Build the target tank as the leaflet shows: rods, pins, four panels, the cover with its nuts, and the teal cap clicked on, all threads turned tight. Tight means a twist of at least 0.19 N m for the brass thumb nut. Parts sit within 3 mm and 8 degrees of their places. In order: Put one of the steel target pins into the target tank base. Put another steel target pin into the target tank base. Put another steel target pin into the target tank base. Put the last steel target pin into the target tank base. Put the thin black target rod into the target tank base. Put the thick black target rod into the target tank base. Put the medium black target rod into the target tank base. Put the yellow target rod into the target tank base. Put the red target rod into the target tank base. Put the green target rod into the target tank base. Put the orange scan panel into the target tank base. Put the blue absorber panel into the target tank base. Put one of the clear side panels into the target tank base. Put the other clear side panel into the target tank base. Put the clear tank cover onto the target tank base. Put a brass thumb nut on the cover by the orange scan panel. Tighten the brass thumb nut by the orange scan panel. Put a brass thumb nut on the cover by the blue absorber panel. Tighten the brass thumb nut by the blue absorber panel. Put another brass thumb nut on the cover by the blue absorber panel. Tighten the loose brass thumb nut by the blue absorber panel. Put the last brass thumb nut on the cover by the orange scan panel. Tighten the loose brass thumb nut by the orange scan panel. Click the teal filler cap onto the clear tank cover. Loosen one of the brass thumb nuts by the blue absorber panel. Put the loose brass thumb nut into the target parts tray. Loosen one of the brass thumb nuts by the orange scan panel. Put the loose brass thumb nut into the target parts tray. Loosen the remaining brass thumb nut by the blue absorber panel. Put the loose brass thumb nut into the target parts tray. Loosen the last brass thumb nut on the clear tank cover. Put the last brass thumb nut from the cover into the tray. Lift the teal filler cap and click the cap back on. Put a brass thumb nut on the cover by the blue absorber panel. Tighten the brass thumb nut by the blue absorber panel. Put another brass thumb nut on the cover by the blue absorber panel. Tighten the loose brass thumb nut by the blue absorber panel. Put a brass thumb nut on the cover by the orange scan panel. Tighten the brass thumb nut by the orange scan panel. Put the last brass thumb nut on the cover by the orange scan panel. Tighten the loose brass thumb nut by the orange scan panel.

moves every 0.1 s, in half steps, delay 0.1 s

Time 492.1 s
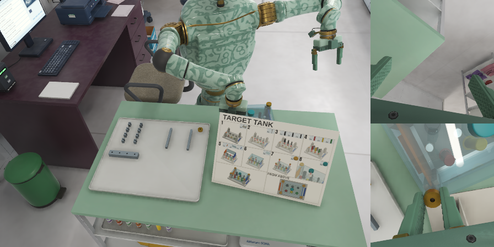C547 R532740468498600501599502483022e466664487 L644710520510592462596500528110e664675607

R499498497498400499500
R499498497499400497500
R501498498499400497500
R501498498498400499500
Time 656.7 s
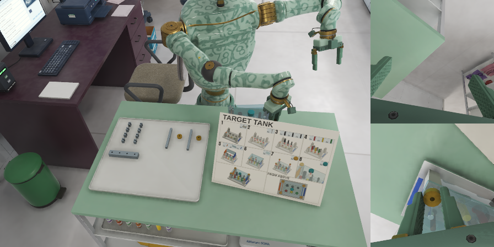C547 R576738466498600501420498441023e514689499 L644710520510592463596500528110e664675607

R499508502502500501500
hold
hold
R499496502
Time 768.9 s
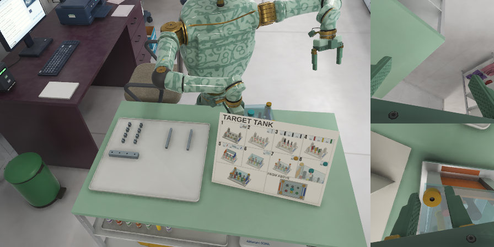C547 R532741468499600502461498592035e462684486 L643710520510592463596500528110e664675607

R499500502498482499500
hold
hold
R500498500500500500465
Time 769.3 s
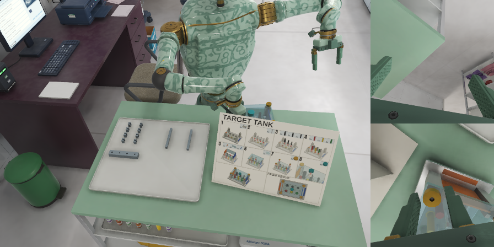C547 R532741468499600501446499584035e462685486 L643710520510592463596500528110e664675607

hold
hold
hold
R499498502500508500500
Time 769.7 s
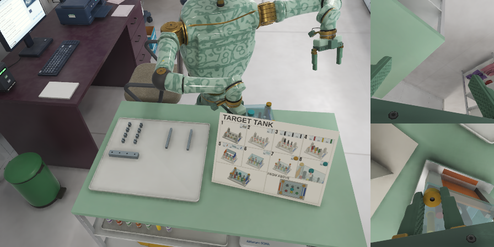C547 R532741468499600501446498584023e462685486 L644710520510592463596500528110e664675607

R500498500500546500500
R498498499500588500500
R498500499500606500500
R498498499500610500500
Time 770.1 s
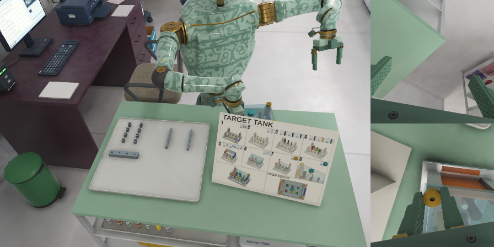C547 R532741468500600501477499597023e462683486 L643709520510592462596500528110e664675607

R498498499502610501500
R498498499502610501500
R498498499500610500500
R498498499500610500500
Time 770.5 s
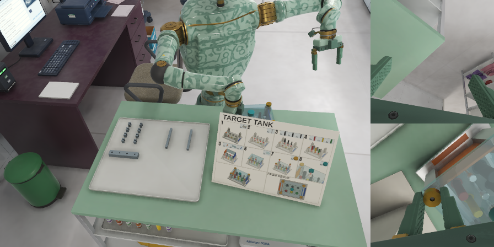C547 R532741468500600500556500583023e462676486 L644710520510592463596500528110e664675607

R498498499500610500500
R500498500500610500500
R500498500500608500500
R500500500500606500500
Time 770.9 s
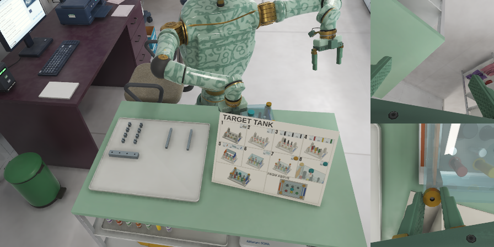C547 R532741468500600499599501515023e464669487 L644710520510592463596500528110e664675607

R499500502500602500500
R499498502500590500500
R499498502500574500500
R499498502500558500500
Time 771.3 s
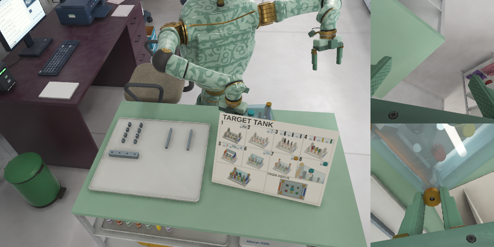C547 R532741468498600498583500444022e466663488 L644710520510592463596500528110e664675607

R500498500500534500500
hold
hold
hold
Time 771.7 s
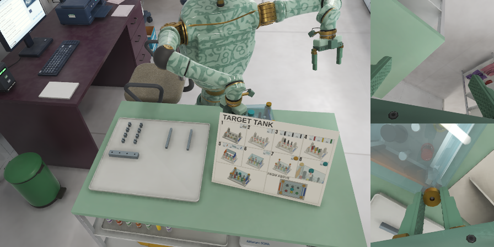C547 R532741468498600498564500424022e467661488 L643710520510592463596500528110e664675607

hold
R500498500500500500513
hold
hold
R499500502
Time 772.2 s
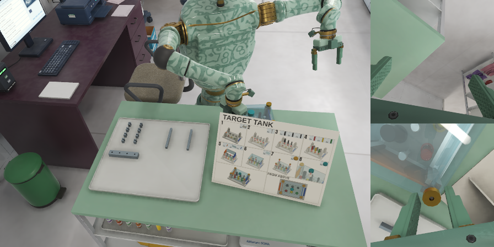C547 R532741468498600498564500424035e468661488 L644710520510592463596500528110e664675607

R499500502500478500500
R499500502500436500500
R500500500500408500500
R500500500500400500500
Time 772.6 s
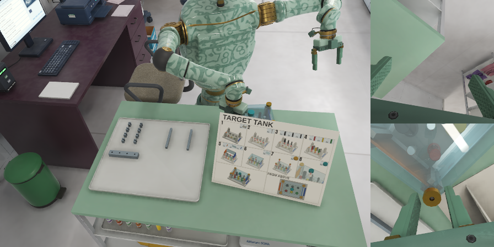C547 R532741468498600498585500447035e467662488 L644710520510592463596500528110e664675607

R499500502500400500500
R499500502500398500500
R499500502500398500500
R500498500500398500500
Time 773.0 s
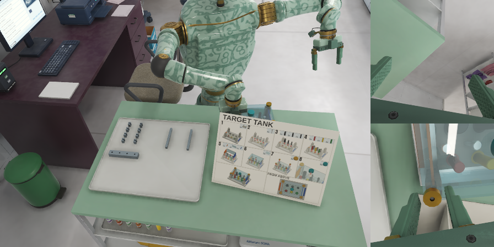C547 R532741468500600499598501520035e464669487 L644710520510592463596500528110e664675607

R500498500500398500500
R499500502500400500500
R501500503500398500500
R501500503500398500500
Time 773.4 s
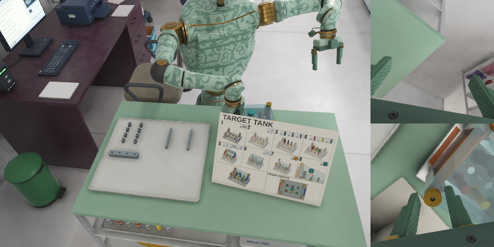C547 R532741468500600500557500582035e462676486 L644710520510592463596500528110e664675607

R500500500498400499500
R500500500498404499500
R499500502500412500500
R499500502500424500500
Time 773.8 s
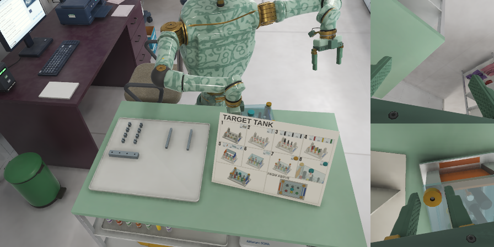C547 R532741468500600501487499599035e462682486 L643710520510592463596500528110e664675607

R499498502500440500500
R500498500500458500500
R500500500498474499500
R499500502498488499500
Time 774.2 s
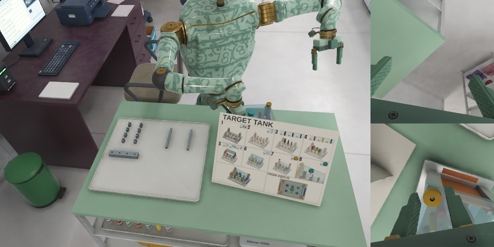C547 R532741468499600502449498586035e462685486 L644710520510592463596500528110e664675607

hold
hold
R500498500500500500465
hold
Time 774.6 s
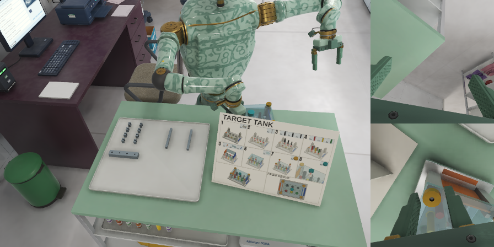C547 R532741468500600501446499584035e462685486 L644710520510592463596500528110e664675607

hold
hold
R500500500500526500500
R500500500500570500500
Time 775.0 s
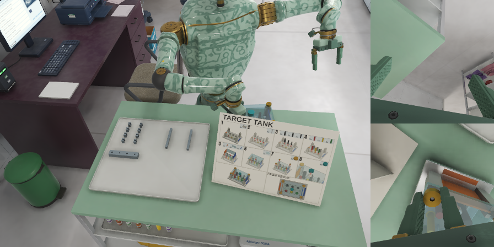C547 R532741468499600501448499585023e462685486 L643710520510592463596500528110e664675607

R498500499500600500500
R498500499500608500500
R498500499502610501500
R498500499502610501500
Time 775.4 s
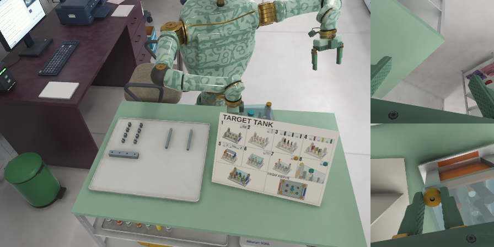C547 R532741468500600500518500598023e462680486 L644710520510592462596500528110e664675607

R498500499500608500500
R498498499500608500500
R498498499500608500500
R500498500500610500500
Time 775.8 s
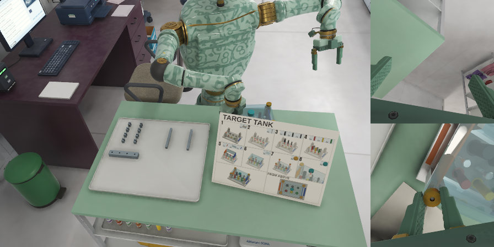C547 R532741468500600499584500554022e462674486 L644710520510592463596500528110e664675607

R500498500502608501500
R498500499502610501500
R498500499500606500500
R498500499499596502500
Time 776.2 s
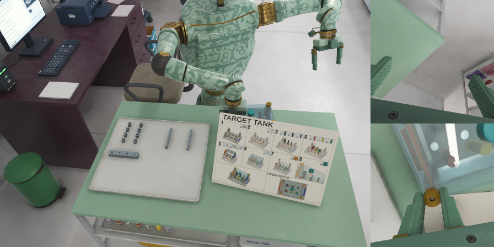C547 R532741468499600499597500475022e464667487 L644710520510592462596500528110e664675607

R498498499499582502500
R498498499500568500500
R498498499500546500500
R498498499500520500500
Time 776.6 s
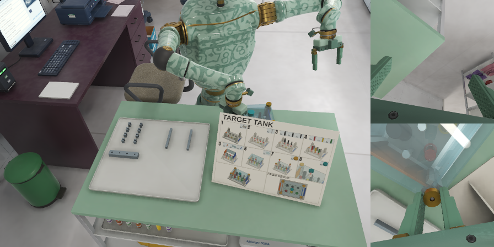C547 R532741468498600499568500427022e467662488 L644710520510592463596500528110e664675607

hold
hold
R500498500500498500513
hold
